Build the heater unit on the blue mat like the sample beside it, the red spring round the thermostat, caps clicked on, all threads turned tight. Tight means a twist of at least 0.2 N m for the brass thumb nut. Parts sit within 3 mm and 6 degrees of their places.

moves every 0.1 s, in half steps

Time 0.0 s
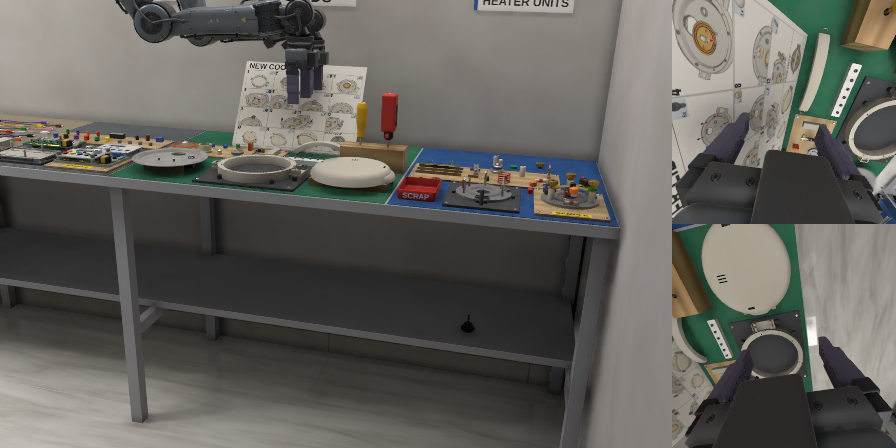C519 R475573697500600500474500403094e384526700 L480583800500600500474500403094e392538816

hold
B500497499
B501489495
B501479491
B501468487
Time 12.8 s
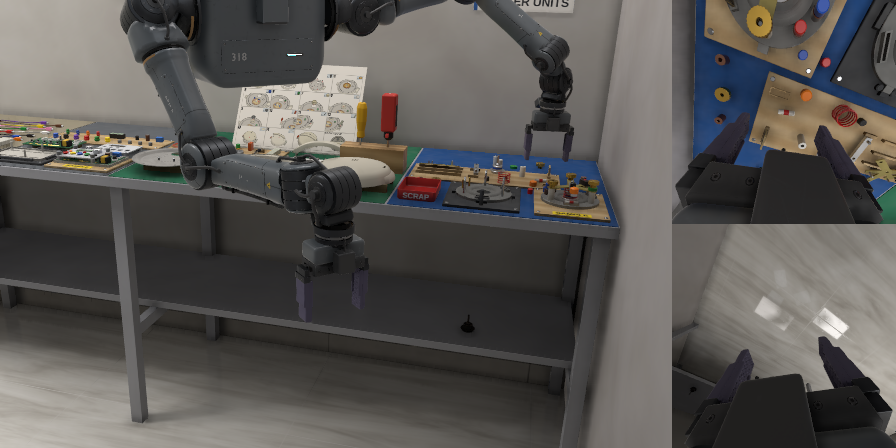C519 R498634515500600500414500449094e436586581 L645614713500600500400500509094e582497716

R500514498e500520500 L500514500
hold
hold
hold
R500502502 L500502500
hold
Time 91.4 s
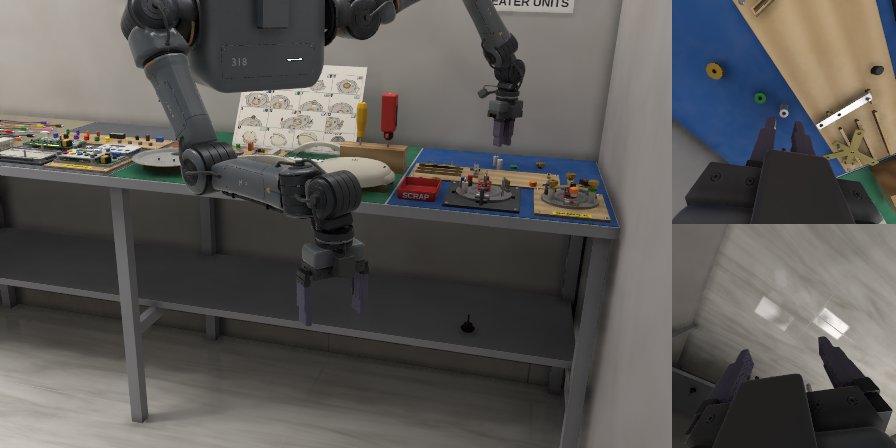C519 R498635515500600500414500449094e436588581 L623614754500600500413499450026e576489720

L500520500
hold
hold
hold
hold
L500520500
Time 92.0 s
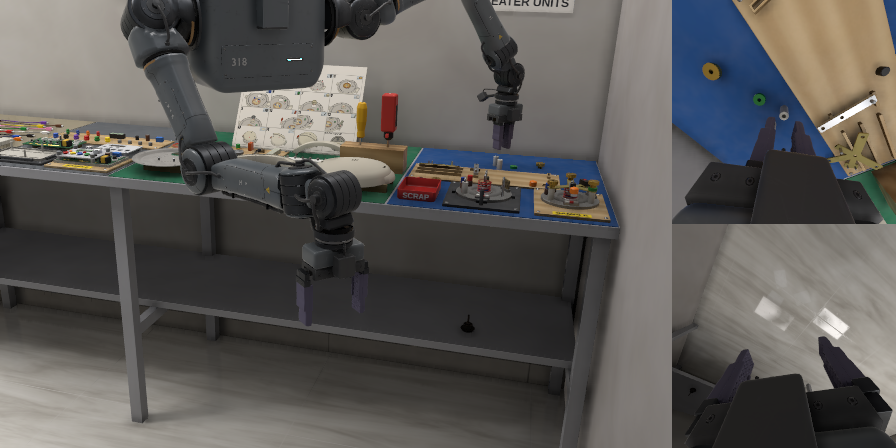C519 R498635515500600500414500449094e436588581 L623616754500600500413500450026e576491721

L500538500
L498548500
L500546500
L500536500
L500522500
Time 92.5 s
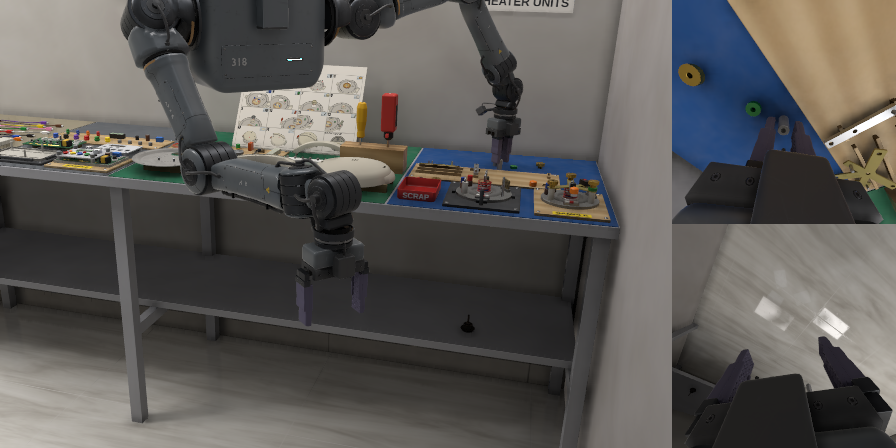C519 R498635515500600500414500449094e436588581 L623627754500600500413500450026e578500722

L500510500
hold
hold
L500500500500500500482
hold
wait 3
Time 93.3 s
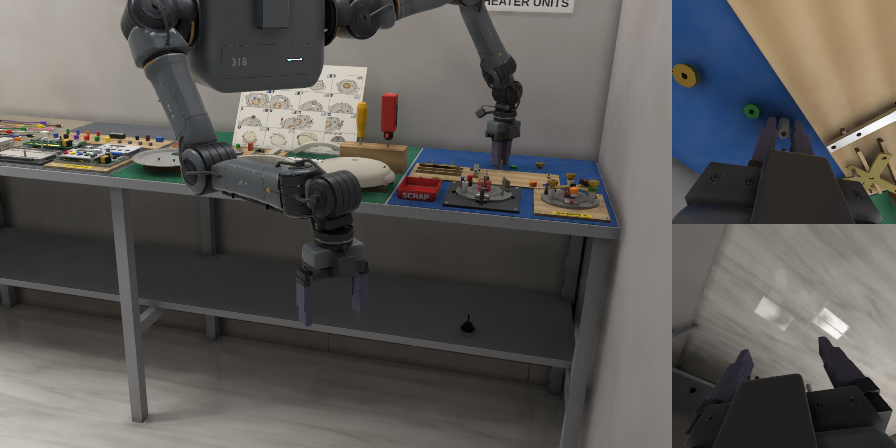C519 R498635515500600500414500449094e436588581 L623628754500600500413500450016e579501722

hold
hold
hold
L495484488
L489470469
L479470439
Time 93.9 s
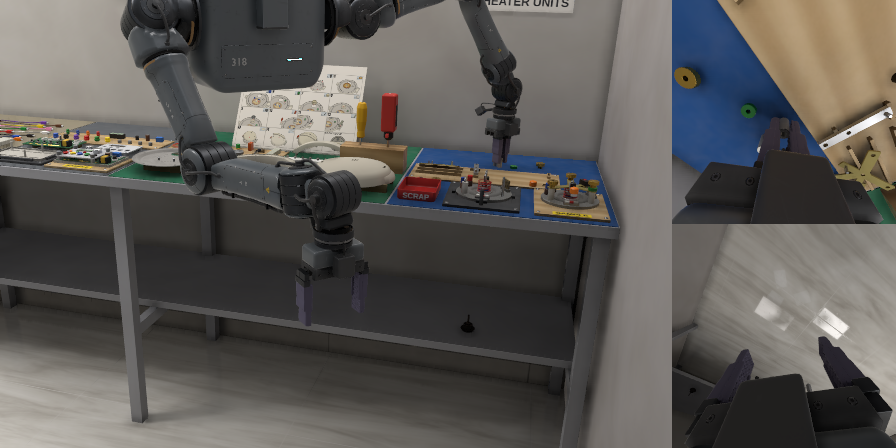C519 R498635515500600500414500449094e436588581 L622625751500600500413500450015e578496722

L464474408
L457476394
L457476392e489446473
L457476394
L459476394
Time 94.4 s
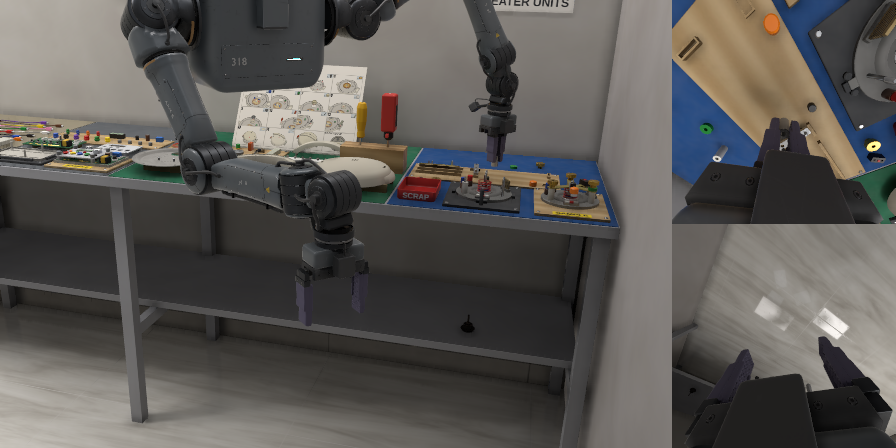C519 R498635515500600500414500449094e436588581 L611618723500600500413500450015e574480715

L461476396
L463476402
L468480416
L473486435
L482490455e499490488
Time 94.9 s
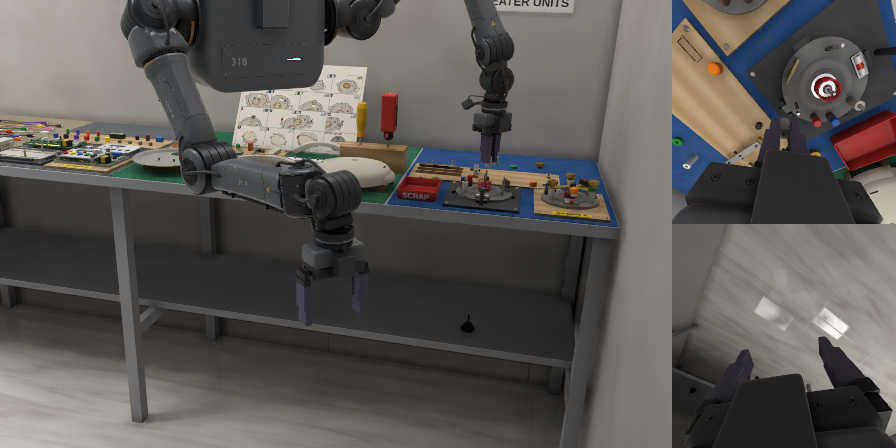C519 R498635515500600500414500449094e436588581 L601612698500600500413500450015e572473712

L489494469
L493496484
hold
L500500500
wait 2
L502502500
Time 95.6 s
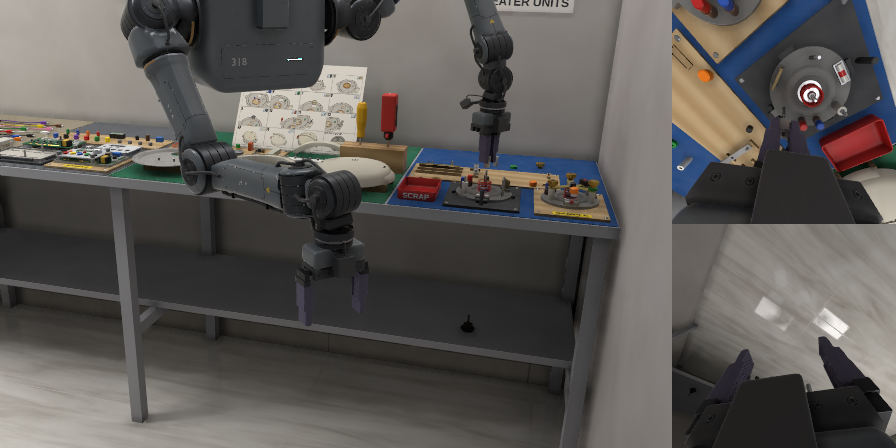C519 R498635515500600500414500449094e436588581 L600611694500600500413500450015e571473711

L502506500
L502510500
L500510500
L500510500
L500510500
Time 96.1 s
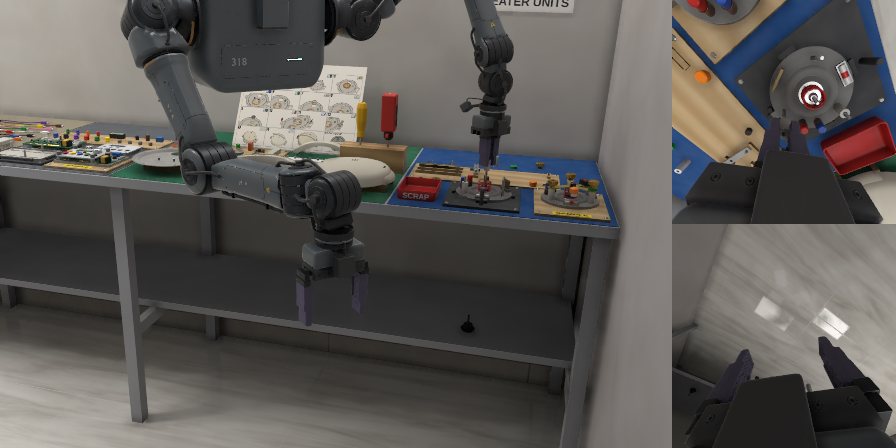C519 R498635515500600500414500449094e436588581 L600614694500600500414500450015e573475711

L500508500
hold
hold
hold
L500514500
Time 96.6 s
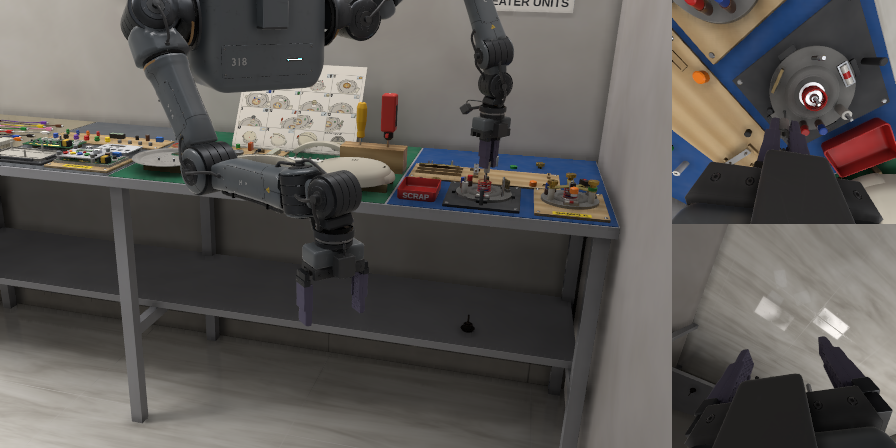C519 R498635515500600500414500449094e436588581 L600615694500600500414500450015e573476711

L500528500
L500536500
L500538500
L500530500
L500518500
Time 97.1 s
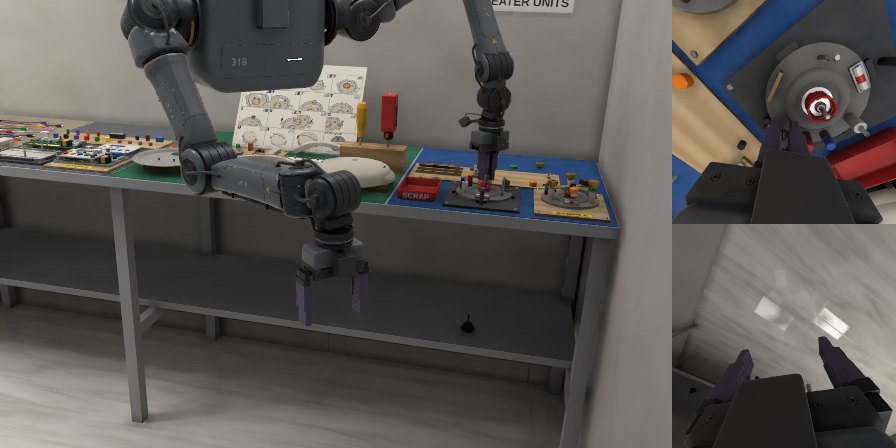C519 R498635515500600500414500449094e436588581 L600624694500600500414500450015e577484712

hold
L500502500
hold
hold
L500500500
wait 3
L500500500500500500510
L500500500500500500508
hold
hold
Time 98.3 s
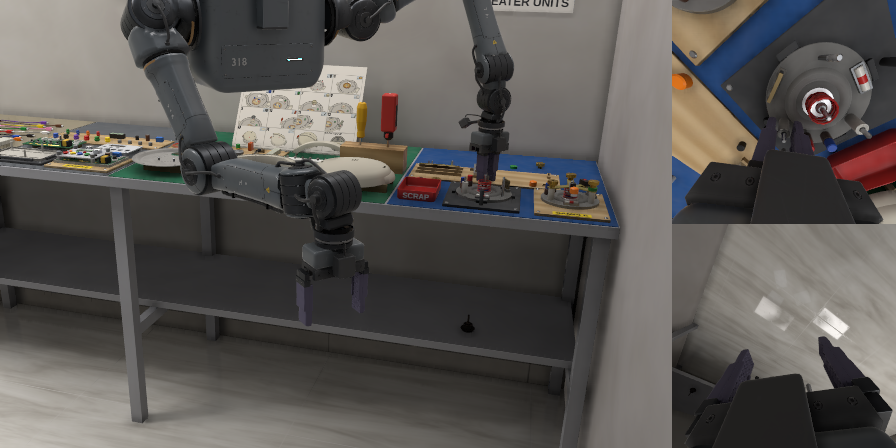C519 R498635515500600500414500449094e436588581 L600624694500600500414500450025e578484713

hold
hold
L500490500
L500468500
L504446510500500500503
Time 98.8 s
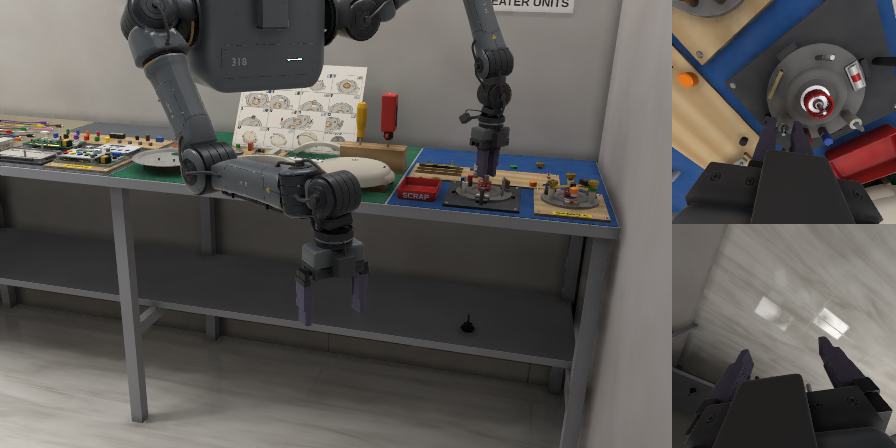C519 R498635515500600500414500449094e436588581 L600619694500600500413500450023e576481712

L514432541
L522438573
L533468600
L536492614
L536500620
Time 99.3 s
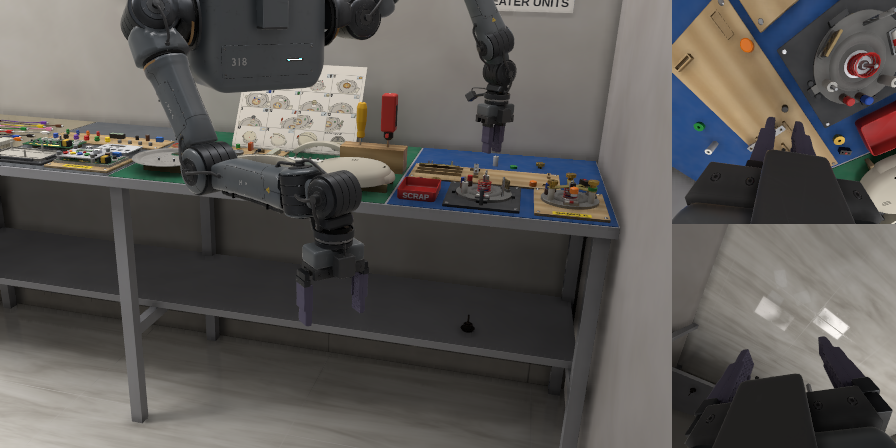C519 R498635515500600500414500449094e436588581 L608609718500600500413500450026e569472714

L538500620e507524516
L538502620e511530517
L538500618
L538500618
L535502610
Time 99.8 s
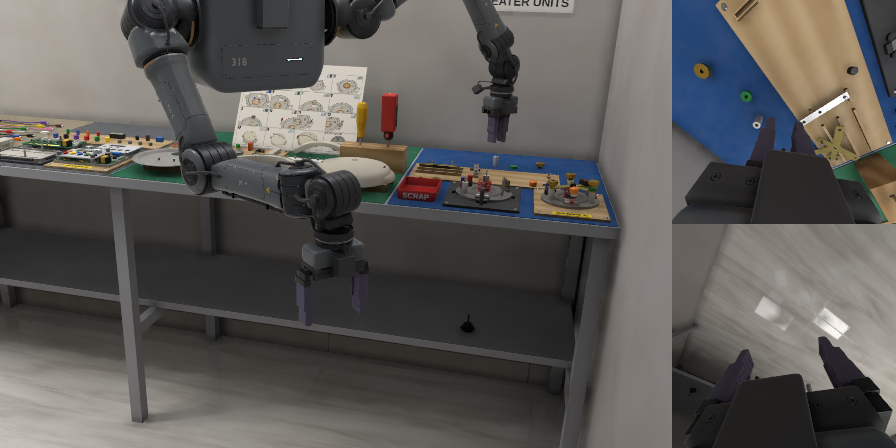C519 R498635515500600500414500449094e436588581 L619609752500600500413499450026e572481720

L529508594
L523518567
L512530535
L504530510
L500518500
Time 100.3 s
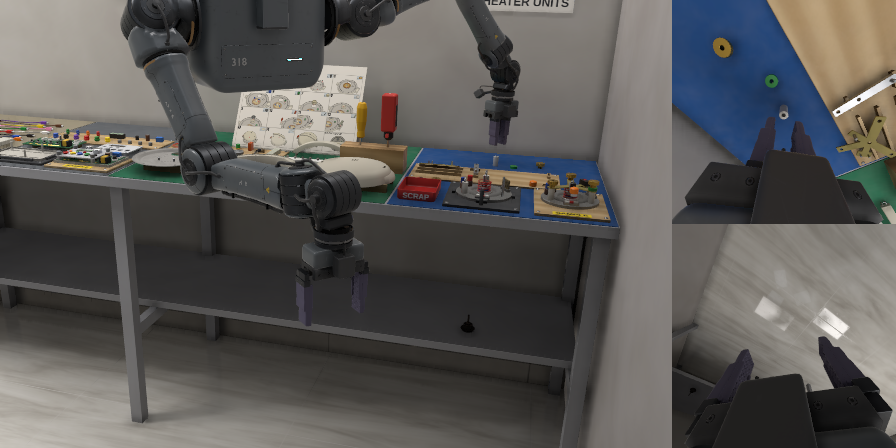C519 R498635515500600500414500449094e436588581 L623615764500600500413499450026e574494726

L500506500
hold
hold
L500520500
L500538500
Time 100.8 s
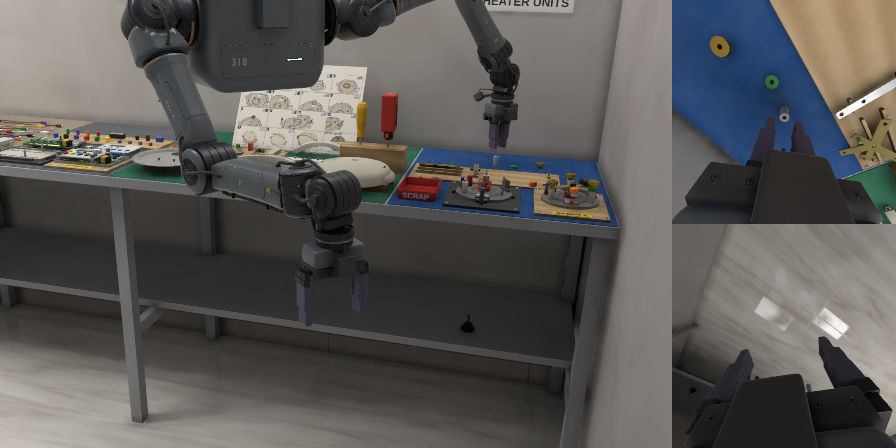C519 R498635515500600500414500449094e436588581 L623619764500600500413500450026e575495726

L500548498
L500546502
L500536500
L500522500
L500510500
